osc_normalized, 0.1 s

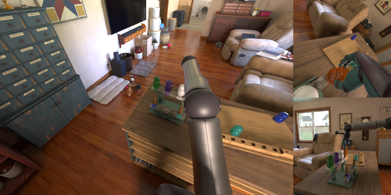R 701 122 238, -1 -1 -100, 46 -89 1, 41, tips 17 19 125, 25 72 125, 6 77 126, -10 41 58, -21 40 52. Base. Camera 19 190 734, 66 30 -69, 41 -91 0

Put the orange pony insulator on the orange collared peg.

[0.002, 0.000, 0.000, 0.002, 0.004, 0.198, 0.02, -0.001, -0.020, 0.001, -0.002, 0.015, 0.001, 0.001, 0.016, 0.002, 0.000, 0.000, 0.000, 0.000, 0.000, 0.000, 0.000, 0.000, 0.000]
